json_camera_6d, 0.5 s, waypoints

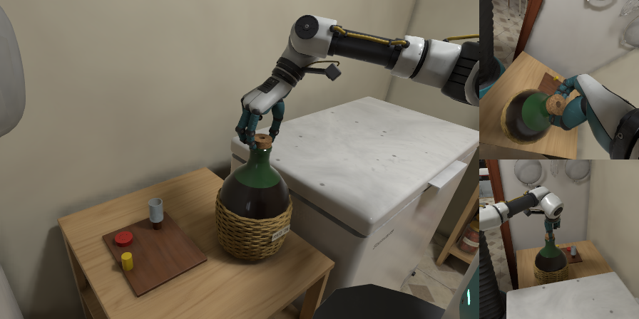R 46 -43 704, -9 86 51, -83 22 -51, 40, tips 14 16 124, 24 72 125, 5 69 122, -10 44 56, -22 42 51. Base. Camera 608, 7 -87 -49
{"arm": {"position": [0.046, -0.043, 0.704], "rotation": [0.554, 0.464, -0.691, -0.828, 0.222, -0.515], "gripper": 0.040, "thumb": [0.014, 0.016, 0.124], "index": [0.024, 0.072, 0.125], "middle": [0.005, 0.069, 0.122], "ring": [-0.010, 0.044, 0.056], "little": [-0.022, 0.042, 0.051]}, "base": [0.000, 0.000, 0.000]}

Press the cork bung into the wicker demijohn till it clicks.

{"arm": {"position": [0.047, -0.050, 0.699], "rotation": [0.556, 0.444, -0.703, -0.828, 0.221, -0.516], "gripper": 0.050, "thumb": [0.015, 0.013, 0.124], "index": [0.023, 0.078, 0.125], "middle": [0.007, 0.078, 0.124], "ring": [-0.010, 0.041, 0.061], "little": [-0.020, 0.039, 0.056]}, "base": [0.000, 0.000, 0.000]}
